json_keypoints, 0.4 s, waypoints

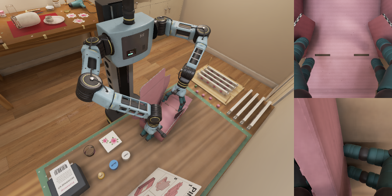R 507 -191 4, 0 1 -100, 5 -100 -1, 3, tips 18 -13 107, 19 6 105, -19 11 106, -19 -8 106. L 455 32 58, 8 -40 -91, -98 -19 0, 101, tips 18 58 131, 19 -60 132, -19 -57 131, -19 57 131. Base. Camera 741 -487 782, -45 45 -77, 65 76 6
{"right": {"points": [506.9, -192.5, 124.1, 506.2, -180.1, 4.2, 507.4, -202.8, 4.0], "thumb": [18.4, -12.8, 106.7], "index": [18.6, 6.1, 104.8], "middle": [-18.6, 11.1, 105.8], "ring": [-18.6, -7.7, 105.9]}, "left": {"points": [446.1, 79.9, 168.1, 395.7, 20.9, 58.3, 514.9, 43.7, 58.4], "thumb": [18.2, 58.0, 131.4], "index": [18.6, -59.6, 132.0], "middle": [-18.6, -56.9, 131.4], "ring": [-18.6, 56.8, 131.3]}, "base": [0.0, 0.0, 0.000]}

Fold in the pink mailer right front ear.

{"right": {"points": [507.1, -192.1, 113.0, 506.4, -182.0, -7.0, 507.1, -202.0, -7.0], "thumb": [18.5, -1.3, 98.7], "index": [18.6, -5.2, 94.0], "middle": [-18.6, -5.8, 92.7], "ring": [-18.6, 5.7, 93.5]}, "left": {"points": [453.3, 56.4, 167.6, 398.2, -3.9, 57.8, 527.5, 20.9, 58.1], "thumb": [19.2, 66.8, 130.1], "index": [18.6, -70.5, 129.4], "middle": [-18.6, -60.6, 131.3], "ring": [-18.6, 60.5, 131.2]}}
